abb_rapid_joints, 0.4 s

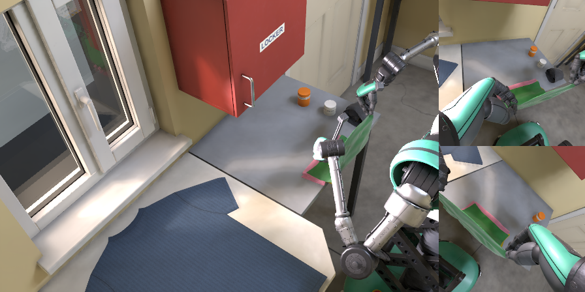R joints 99 60 -83 138 78 -86 71, 359 -116 974, -29 1 -96, 95 14 -29, 0, tips 15 41 125, 21 52 126, 4 47 125, -12 47 122, -27 49 109. L joints 16 42 -2 141 68 -91 61, 358 110 970, -29 -61 -74, -95 9 29, 0, tips 15 -42 122, 21 -55 125, 4 -56 124, -12 -52 122, -28 -54 109. Torso joints 232. Base. Camera -88 1105 2169, 48 -48 -73, -77 -63 -9
T_ROB_R: MoveAbsJ [99.2,60.1,-82.9,137.7,78.2,-85.8,70.8], vmax, fine, tool0;
T_ROB_R: g_MoveTo 0.0;
T_ROB_R: Set_thumb [15.4,41.4,125.2];
T_ROB_R: Set_index [21.0,52.0,126.1];
T_ROB_R: Set_middle [4.4,46.8,125.2];
T_ROB_R: Set_ring [-12.4,46.6,121.6];
T_ROB_R: Set_little [-27.1,49.3,109.5];
T_ROB_L: MoveAbsJ [15.6,41.6,-2.3,141.0,68.4,-90.8,60.6], vmax, fine, tool0;
T_ROB_L: g_MoveTo 0.0;
T_ROB_L: Set_thumb [14.6,-42.4,121.9];
T_ROB_L: Set_index [21.1,-55.2,124.7];
T_ROB_L: Set_middle [4.0,-55.9,123.9];
T_ROB_L: Set_ring [-12.4,-52.2,121.6];
T_ROB_L: Set_little [-28.0,-53.8,109.4];
Set_torso [232.4];
Set_base [0.0,0.0,0.0];

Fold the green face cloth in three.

T_ROB_R: MoveAbsJ [101.4,58.2,-80.6,134.1,81.0,-88.0,68.7], vmax, fine, tool0;
T_ROB_R: Set_thumb [16.4,54.3,120.9];
T_ROB_R: Set_index [20.9,43.3,123.1];
T_ROB_R: Set_middle [4.2,44.0,123.9];
T_ROB_R: Set_ring [-12.4,46.5,121.6];
T_ROB_R: Set_little [-27.1,49.2,109.4];
T_ROB_L: MoveAbsJ [23.4,41.3,-4.1,138.2,70.5,-93.1,62.1], vmax, fine, tool0;
T_ROB_L: Set_thumb [16.4,-44.8,121.0];
T_ROB_L: Set_index [20.8,-52.7,123.0];
T_ROB_L: Set_middle [4.0,-55.7,123.8];
T_ROB_L: Set_ring [-12.5,-52.1,121.6];
T_ROB_L: Set_little [-28.0,-53.7,109.4];
Set_base [0.1,0.0,0.0];
